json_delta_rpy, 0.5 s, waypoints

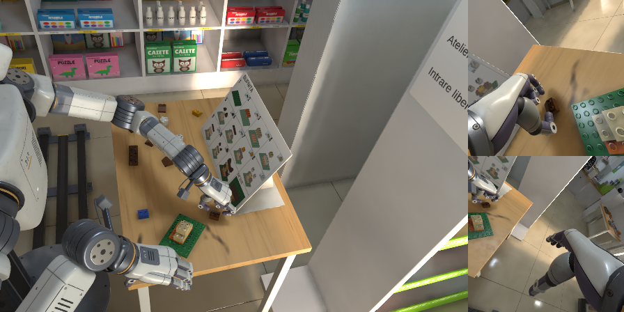R 390 -345 267, 0 0 -100, 100 0 0, 96, tips 15 -12 123, 21 106 124, 4 106 125, -13 107 122, -28 104 102. L 605 -51 29, 0 0 -100, -89 46 0, 26, tips 16 -19 106, 17 -75 108, 6 -44 74, -10 -40 66, -21 -39 59. Base. Camera 364 -708 1035, 26 64 -72, 96 -25 12

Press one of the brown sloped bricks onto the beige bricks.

{"right": {"position": {"x": 0.3, "y": -0.1, "z": -0.2}}, "left": {"position": {"x": 0.0, "y": -0.3, "z": -17.0}, "rotation": {"roll": 0.0, "pitch": 0.0, "yaw": 0.7}, "grip": 0.26, "thumb": {"thumb_x": 0.8, "thumb_y": -0.4, "thumb_z": 0.0}, "index": {"index_x": 0.0, "index_y": 0.6, "index_z": 0.0}, "middle": {"middle_x": 0.0, "middle_y": 0.4, "middle_z": -0.6}, "ring": {"ring_x": 0.0, "ring_y": -0.1, "ring_z": 0.2}, "little": {"little_x": 0.2, "little_y": 0.0, "little_z": 0.0}}, "base": {"forward": 0.0, "left": -0.5, "turn_left": 0.0}}
